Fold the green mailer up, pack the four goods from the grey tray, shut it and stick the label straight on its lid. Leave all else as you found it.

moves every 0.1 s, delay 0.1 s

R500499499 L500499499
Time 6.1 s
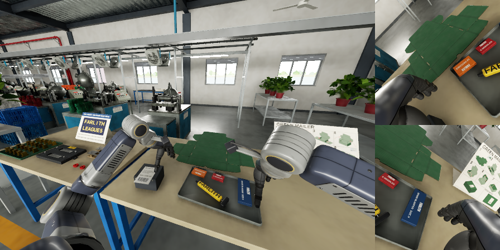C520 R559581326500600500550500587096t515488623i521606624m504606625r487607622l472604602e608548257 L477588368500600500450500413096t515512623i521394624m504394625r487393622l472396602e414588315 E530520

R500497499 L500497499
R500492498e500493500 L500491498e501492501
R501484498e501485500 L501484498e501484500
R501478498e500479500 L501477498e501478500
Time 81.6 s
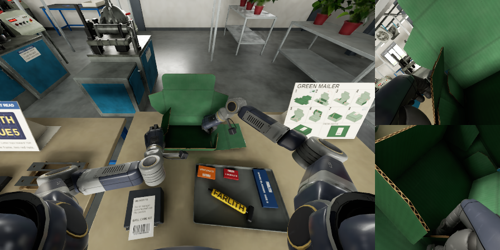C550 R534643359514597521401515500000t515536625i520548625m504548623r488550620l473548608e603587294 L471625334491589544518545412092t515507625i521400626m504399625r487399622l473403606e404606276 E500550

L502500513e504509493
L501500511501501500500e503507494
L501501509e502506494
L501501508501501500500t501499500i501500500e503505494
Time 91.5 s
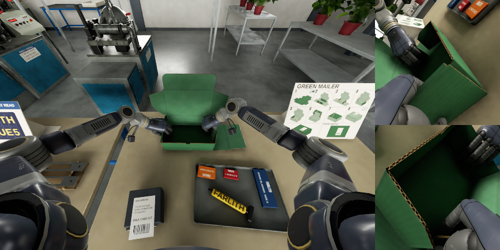C550 R535643360514597521401515500000t515536625i520548625m504548623r488550620l473548608e603587294 L471642352517597518402518500008t516462620i521440624m505438623r488438621l472437609e393577287 E500550

L505504500499498511500t500499500i500501500m500501500l500501500
L505504500499498513500t500501500i500499500m500499500r500499500l500498500
L505504501499498512500t500501500i501498500m500498500r500498500
L504504501500498509500
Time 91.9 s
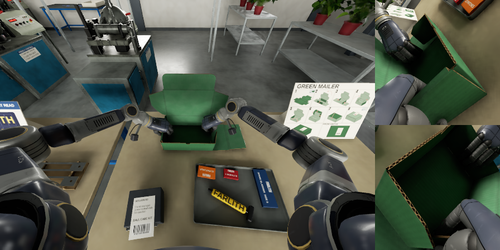C550 R534643359514597521401515500000t515536625i520548625m504548623r488550620l473548608e603587294 L471642351504598517400505498011t515464621i521439624m505438623r488438621l472437609e394569291 E500550

L503505500500499505500
L502504499m500501500
Lm500501500
Lt501497499
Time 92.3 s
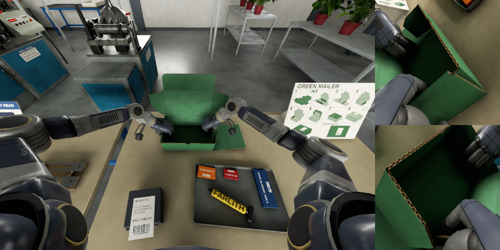C550 R534643359514597521401515500000t515536625i520548625m504548623r488550620l473548608e603587294 L472643352495598517400496496014t515467621i522439624m504437623r487436621l472435609e397564295 E500550

Lt500507503i499499502m500500502r500502501l500504500
Lt500508503i499500502m500501502r500503501l500505500
Li500500502r500504501l500505500
L499504500500500501500i500502501m500504501r500505500l500505500
Li500503500m500504500r500505500l500505500
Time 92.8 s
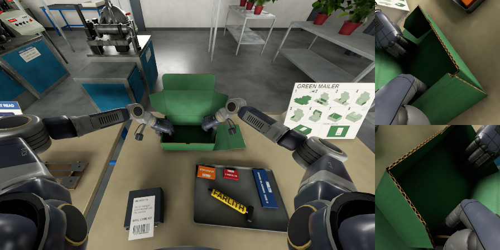C550 R534643359514597521401515500000t515536625i520548625m504548623r488550620l473548608e602587294 L472643351496598517400496496019t515474624i521441625m504438625r487439622l472440609e397564295 E500550

Li500504500m500505500r500506500l500505500
Li500499500m500505500r500501500l500505500
Li500499500m500505500l500499500
Lt500497500i500501500m499500500r500502499l501501500
Lt501486497i500507498m500503498l501502500
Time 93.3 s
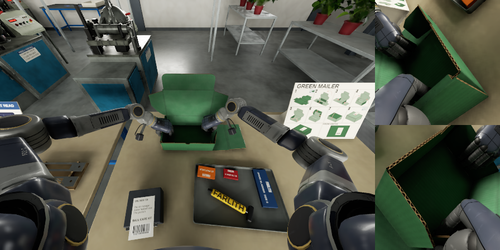C550 R534643359514597521401514500000t515536625i520548625m504548623r488550620l473548608e602587294 L472643351496598517400496496016t515474624i521443625m504444626r487443622l472444609e397564295 E500550

Lt502474492i500513495m500506496r501504499l501502500
Lt503470488i499517493m501508496r501505498l501503499
Lt503473489m500508496r501505498l501503499
Lt503474489m500508497r500505498l500503499
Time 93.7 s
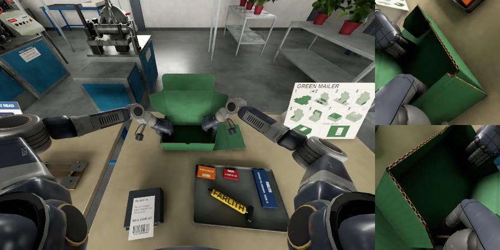C550 R534643359514597521401514500000t515536625i520548625m504548623r488550620l473548608e602587294 L472644351495598517400496496004t516466623i521447624m504446624r488445621l473445610e397564295 E500550

Li500514494r500504498
Ll501503499
hold
L499503500
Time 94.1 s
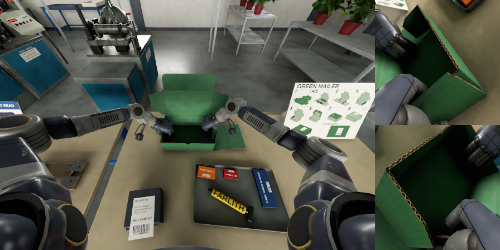C550 R534643359514597521401515500000t515536625i520548625m504548623r488550620l473548608e602587294 L472643351495598517400496496004t516466623i523448624m504447624r487446621l473446609e397564295 E500550

hold
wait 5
L498503499506500498500e493503492
L497502498512501495500
L497501498514501494500
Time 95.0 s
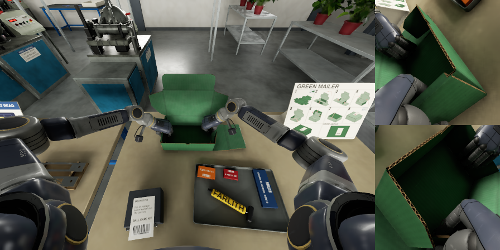C550 R534644359514597521401514500000t515536625i520548625m504548623r488550620l473548608e602587294 L472644351499597525400499497004t516466623i523448624m504447625r487446621l472446609e394566292 E500550

L497502498513501495500e486511481
L498504499509501497500t503473488l502504499
L498508500
L498511501
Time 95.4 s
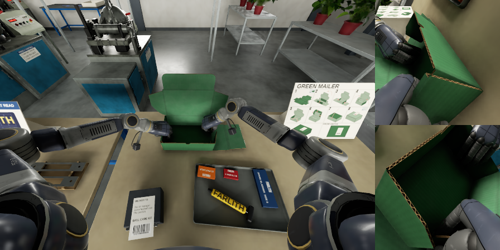C550 R534643359514597521401515500000t515536625i520548625m504548623r488550620l473548608e602587294 L472643351504593537400505499004t516467623i523449624m504447625r487446621l472446610e391568287 E500550

L498513501
L497508501t503472488r501502499l501503499
L497503501
L498502501
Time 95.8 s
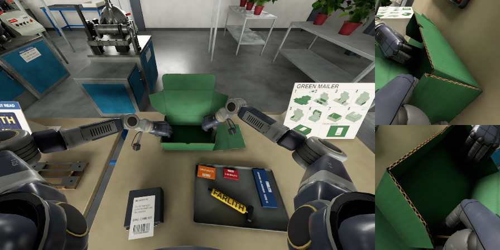C550 R534643359514597521401514500000t515536625i520548625m504548623r488550620l473548608e602587294 L472643351504593537400505499004t516467623i523449624m504447625r488446621l472446610e391569287 E500550

L498502501
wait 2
R504512498t502518493i499491496m500498499 L496502500
R504510498t500499500i500501500m500499500 L495503500
R504510499t500499500i500501500m500502500r500502500l500502500
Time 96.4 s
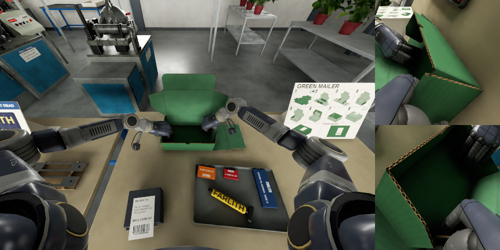C550 R534643359514597521401515500000t515536625i520548625m504548623r488550620l473548608e602587293 L472643351504593537400505499004t516466623i523448624m503447625r488445621l472446610e390569286 E500550

Rt501498500i501503501m500503500r500503500l500503500
Rt501498500i500504501m500505500r500505500l499504500
R505506499t500495499i500512501m500509501r500509501l499513501
R505485499t500487499i500524500m500512501r500513501l500516501
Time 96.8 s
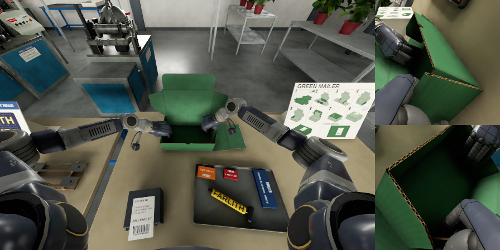C550 R534643359514597521401515500003t515532625i520548625m504551623r488553620l473550608e602587293 L472643351504593537400505499004t516466623i523448624m503446625r488445621l472446610e390569286 E500550

R505461499499501499500t500486499i501528499m500516502r499517502l499519501
R510447495500505502500t500493500i501518499m500514502l500513500e516476496
R520450488499510505500t500499500i501504500l500509500
R532465481498515509500t500502500m500504500r500503500
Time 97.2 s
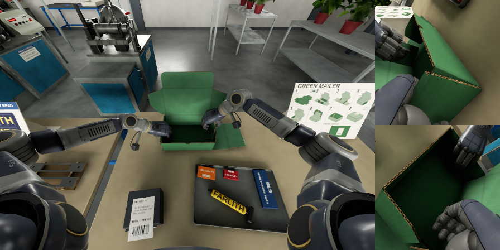C550 R537629357515597520401514503038t515519624i521575624m504568625r488570622l472571610e606581292 L471643350504593536400505499004t516466623i523448624m504447625r488446621l472446610e390569285 E500550

R540480478498518511500i500497501 L498503500
R544488477498519512500m500501500e527514447
R544489476498520512500e522513445
R543489476498520512500i500499500e515514445
